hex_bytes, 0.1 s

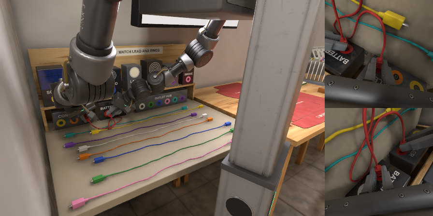R -247 399 892, -74 66 15, -65 -64 -41, 14. L -340 397 832, -2 80 60, -80 34 -50, 14. Base. Camera 437, 1 38 93, 100 -2 0

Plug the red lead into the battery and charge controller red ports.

7E37FD80E800800800FF67E1805810800800800FFF800800800
